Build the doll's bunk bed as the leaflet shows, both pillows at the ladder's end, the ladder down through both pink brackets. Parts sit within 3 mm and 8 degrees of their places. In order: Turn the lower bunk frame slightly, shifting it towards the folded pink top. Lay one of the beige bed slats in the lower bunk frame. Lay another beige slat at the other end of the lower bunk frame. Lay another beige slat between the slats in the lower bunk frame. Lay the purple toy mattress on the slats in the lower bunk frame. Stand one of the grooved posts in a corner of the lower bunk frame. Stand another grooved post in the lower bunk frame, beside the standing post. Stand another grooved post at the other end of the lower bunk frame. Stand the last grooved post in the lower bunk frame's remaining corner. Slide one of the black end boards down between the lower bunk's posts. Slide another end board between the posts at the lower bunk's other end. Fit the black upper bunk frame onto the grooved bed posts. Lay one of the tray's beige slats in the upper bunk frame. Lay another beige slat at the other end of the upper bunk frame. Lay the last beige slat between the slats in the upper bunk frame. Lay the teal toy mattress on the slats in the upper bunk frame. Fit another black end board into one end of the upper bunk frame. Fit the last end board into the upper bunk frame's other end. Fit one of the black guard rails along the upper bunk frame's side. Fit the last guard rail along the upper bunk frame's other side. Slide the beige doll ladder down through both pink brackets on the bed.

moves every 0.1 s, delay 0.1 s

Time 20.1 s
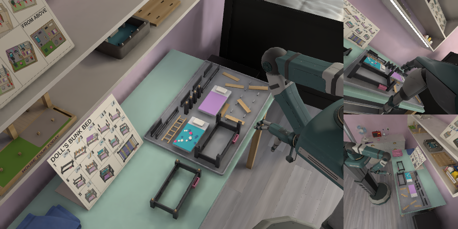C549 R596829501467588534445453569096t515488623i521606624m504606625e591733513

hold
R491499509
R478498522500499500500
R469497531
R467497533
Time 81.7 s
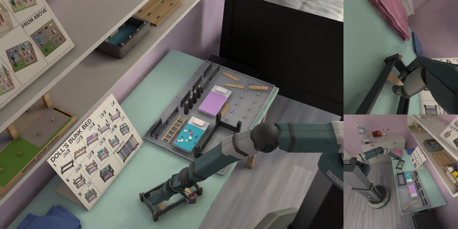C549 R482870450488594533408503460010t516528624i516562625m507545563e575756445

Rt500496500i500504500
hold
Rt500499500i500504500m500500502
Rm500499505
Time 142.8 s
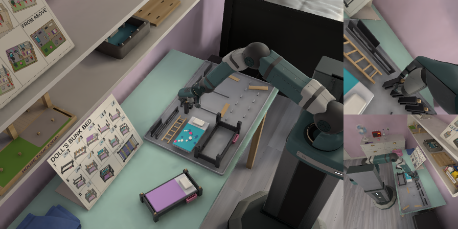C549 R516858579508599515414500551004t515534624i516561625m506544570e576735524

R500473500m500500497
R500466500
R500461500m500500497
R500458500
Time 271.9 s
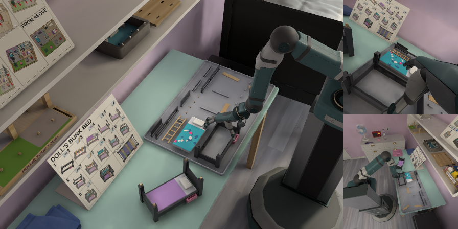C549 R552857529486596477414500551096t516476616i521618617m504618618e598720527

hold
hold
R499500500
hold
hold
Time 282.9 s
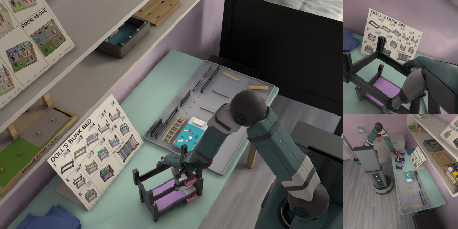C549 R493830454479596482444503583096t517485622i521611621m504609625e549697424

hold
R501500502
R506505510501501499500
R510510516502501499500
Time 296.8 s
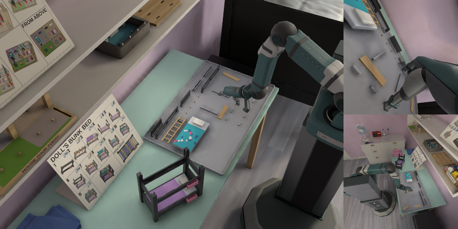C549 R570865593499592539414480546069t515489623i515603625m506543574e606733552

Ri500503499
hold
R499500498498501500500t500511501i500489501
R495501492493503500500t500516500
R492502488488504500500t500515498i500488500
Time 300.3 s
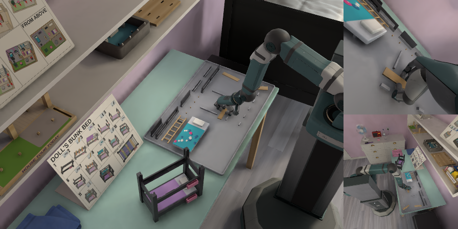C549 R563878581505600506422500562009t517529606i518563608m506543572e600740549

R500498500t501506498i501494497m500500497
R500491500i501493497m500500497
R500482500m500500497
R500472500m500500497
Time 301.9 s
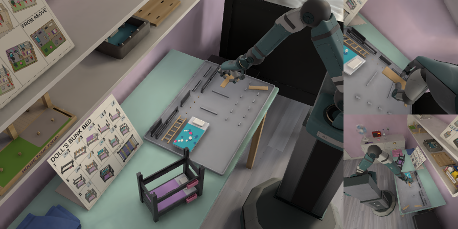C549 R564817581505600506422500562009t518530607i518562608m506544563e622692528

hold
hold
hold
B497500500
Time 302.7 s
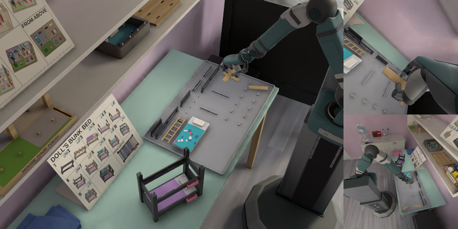C549 R569816590505600506422500562009t518530607i518562608m506544563e628691536

R501500501 B443500500
B443500500
B447500500
B455500500
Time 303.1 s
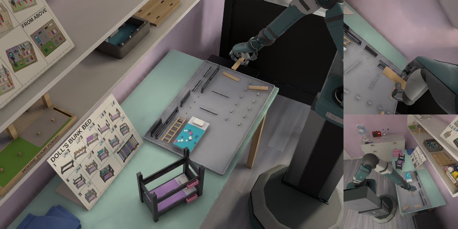C549 R582816611505600506422500562009t518530607i518562608m506544563e641691557

B468500500
B483500500
hold
Rt499506497
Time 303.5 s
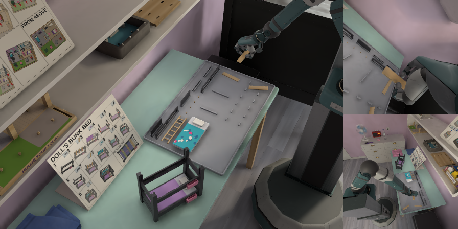C549 R586816618505600506422500562009t518530607i518562608m506544563e645691565

hold
hold
R481500489500495500500
R461500477500490499500
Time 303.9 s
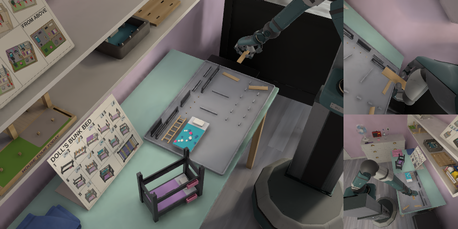C549 R583816617505600506420500560009t518530607i518563608m506544563e644691564

R454500471500488499500
R455500470500489500500
R457500467500489500500
R457499464500489500500
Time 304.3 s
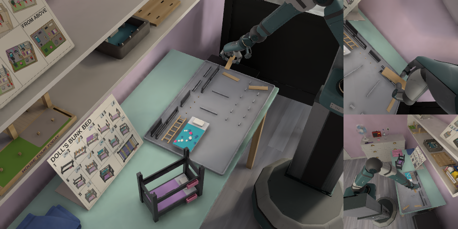C549 R564816605505600507411501545009t517530607i518563608m506544563e636695560

R458500462500489500500
R460500461500489500500
R463500459500489500500
R464500458500489500500
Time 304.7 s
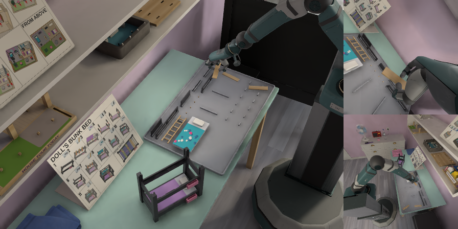C549 R547816589505600508405502530009t517530607i518563608m506544563e628698554

R466500457500489500500
R467500455500490500500
R470500454500490500500
R471499453500490500500
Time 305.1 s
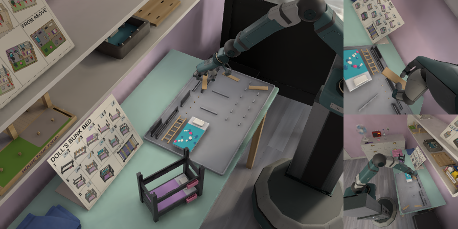C549 R532816571504599510401503515009t517530607i518563608m506544563e621702547

R473500451500490500500
R475500451500490500500
R477500450501490499500
R478499449501490500500
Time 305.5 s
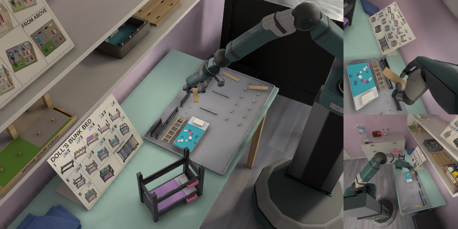C549 R521816551504599511400504499009t517530607i518563608m506544563e616706538

R480500449500490500500
R482500448500491500500
R484500447500491500500
R486499447500491500500
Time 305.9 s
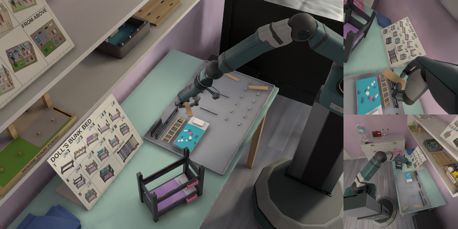C549 R513816529503599512401505485009t517530607i518563608m506544563e612711529

R488500446500491500500
R490500446500491500500
R492500446501491500500
R493500446501491500500
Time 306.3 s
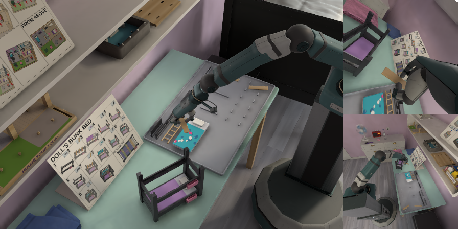C549 R508816507502599513404506472009t517530607i518563608m506544563e609716520

R495500446500491500500
R497500445500491500500
R499501446500491500500
R501504448500492500500
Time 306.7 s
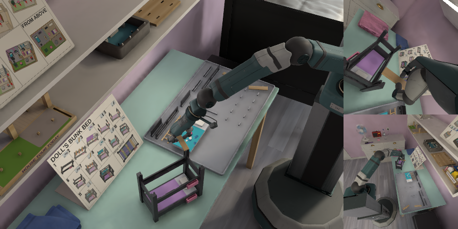C549 R506816484500599514409506459009t517530607i518563608m506544563e607723510

R502513454500493500500
R502522462500494501500
R501530476500496501500
R501534489
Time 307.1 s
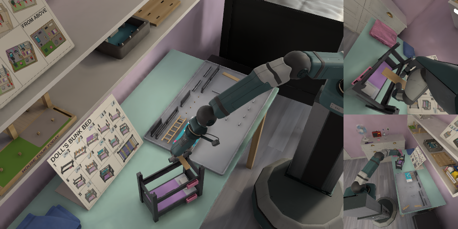C549 R506825468499599515413506451009t517530607i518563608m506544563e605732503

R500536496
R500535498
R500522499
hold
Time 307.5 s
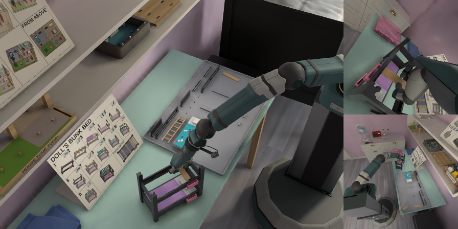C549 R506838467499599515413506451009t517530607i518563608m506545563e603741502

hold
hold
R500500500
R500500500500501499500
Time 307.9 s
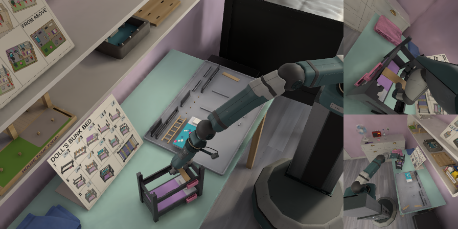C549 R506838467499599515413506451009t517530607i518563608m506544563e603741502

R501498500499502499500
R501500500499502499500
R501503500
R500505500
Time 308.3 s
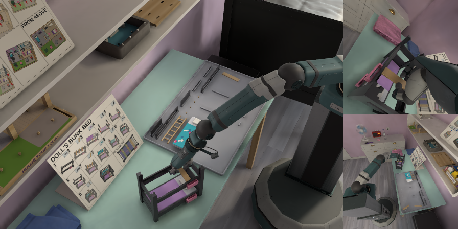C549 R506838467500599513412507453009t517530607i518563608m506544563e603742502

R500505500
R501506500
R501506500
R500507500
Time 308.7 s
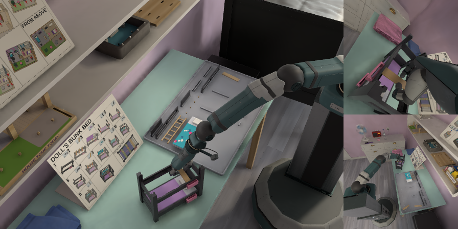C549 R506841467500599513412507453009t517530607i518563608m506545563e603743502

R500507500
R500505500
R500502500
hold
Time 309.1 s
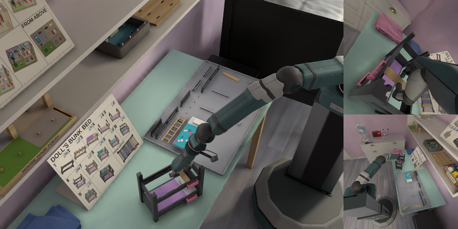C549 R506843467500599513412507453009t517530607i518563608m506544563e603745501

hold
Rt500503499i501497499
Rt500500501i500499500
Rt500498500i500502500
Rt499495500i499505500
Rt500494501i499507500m500499503
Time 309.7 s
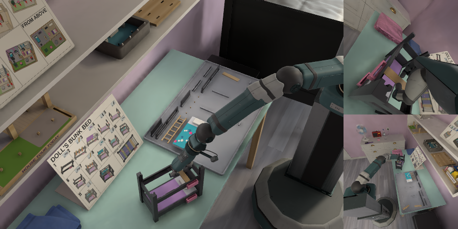C549 R506843467500599513412507453011t517528607i518564608m506545563e603745501

Rt500496500m500500506
Rt500499499i500502500m500498507
Rm500500506
R500500500499503497500m500500505
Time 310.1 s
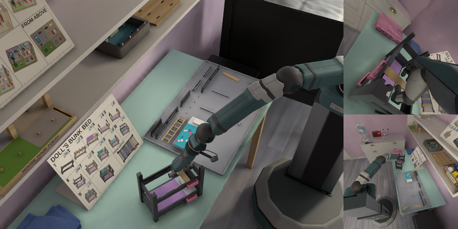C549 R506843467500599513412507453016t517525607i517569608m506543570e603745501

R500499498497509492500m500501504
R500500497496512489500
R499499497496513488500
R502499498497513489500
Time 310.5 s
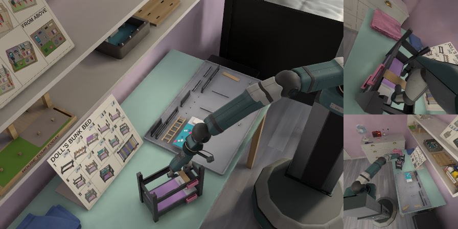C549 R507843466516598507407518467017t517525606i517569608m506544574e602753501

R507499501498511491500
R510499502498509493500
R509500502499508494500
R505500501499506495500
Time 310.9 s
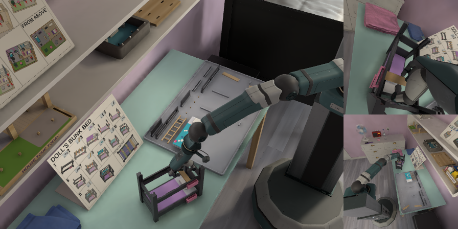C549 R511843466528596501406528480017t517525606i517569608m506544574e602755501

R501500501499504497500
R501500501500503498500
R503501502500503498500
R504501503500503498500
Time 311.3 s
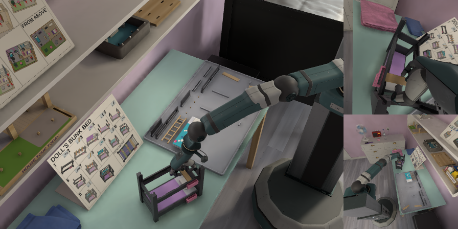C549 R512843466532595499406531485017t517525606i517569608m506544574e602756502

R503501503500503498500
hold
R500501501500502499500
hold
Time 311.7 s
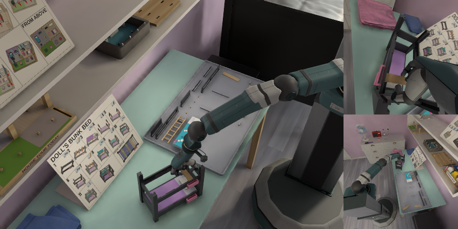C549 R513843467534594497406533488017t517525606i517569608m506544574e601756502

R500501501
R500502500
hold
R500502500
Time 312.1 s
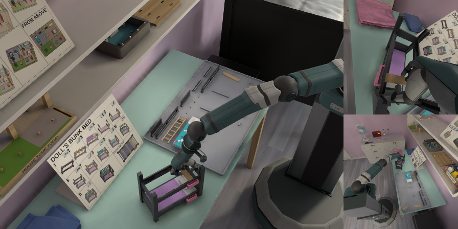C549 R513843467534594497407534488017t517525606i517569608m506544574e601757502

Ri499500499
R500501500500500500500
Rt501500500
hold
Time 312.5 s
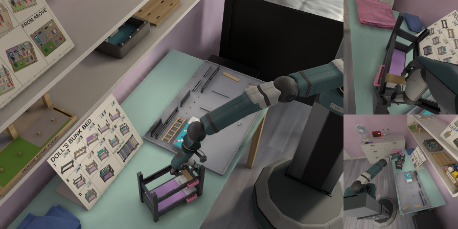C549 R512843467534594497407534489017t517525606i517569607m506544574e601758502

hold
Ri500500501
R501500499
R501496499t500501500
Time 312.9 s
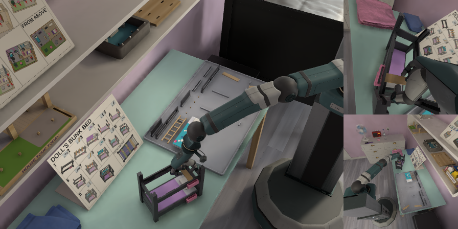C549 R513843467534594497407534488017t517525606i517569608m506544574e601757502

R501490499
R498480498
R495471498t499500500i500499499
R494463498
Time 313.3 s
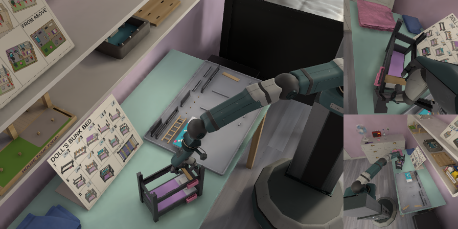C549 R512836466534594497406533488016t517525606i517569608m506544574e602753502

R495460498
R497457499
R500460500
R500475500
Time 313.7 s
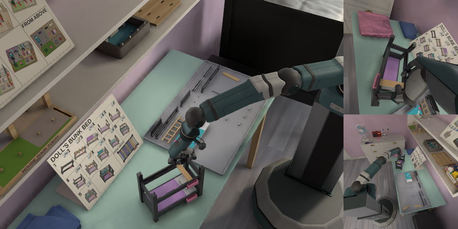C549 R510818466534594497406533488016t517525606i517569607m506544574e603745502

R500492500
hold
hold
R516499482500496500500
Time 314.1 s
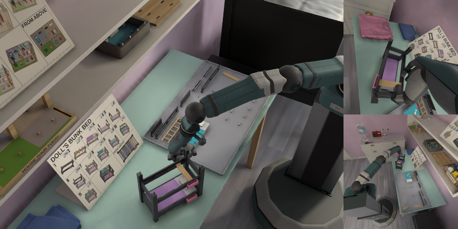C549 R510816466534594497407534488016t517525606i517569607m506544574e603744502

R531499465500493500500
R539499458500492500500
R540500460500492500500
R540500462500492500500
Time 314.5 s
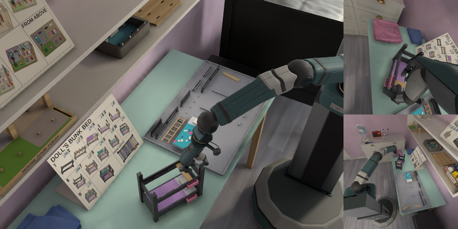C549 R525816450534594501408533478016t517525606i517569607m506544574e610730495

R541500463500491500500
R544500463500491500500
R545500465500492499500
R546499467500492499500
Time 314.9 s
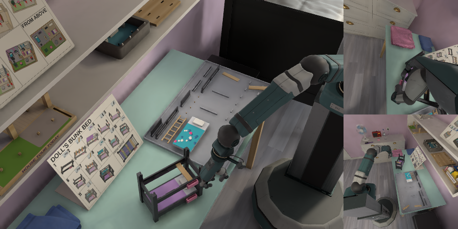C549 R543816435534594505412533466016t517525606i517569607m506544574e618720488

R547499469500491500500
R548500471500491500500
R549500472500491499500
R551500474500491499500
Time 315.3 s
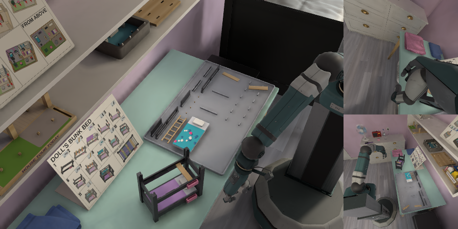C549 R564816422533594510417533455016t517525606i517569607m506544574e627713482

R552500476500491500500
R552499479500490500500
R553499481500490500500
R554500483500491499500
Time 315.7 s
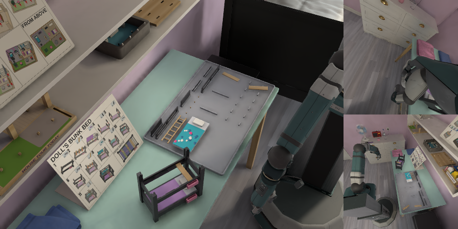C549 R586816413531594514425533443016t517525606i517569607m506544574e638706479

R555500485501491499500
R555500487500490500500
R556500489500490500500
R557500492500490500500
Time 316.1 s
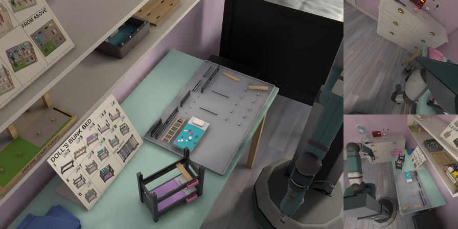C549 R609816408528594519434533433016t517525606i517569607m506544574e648700476

R557500495500490500500
R557500498501490499500
R557500500501490499500
R557500502500490500500
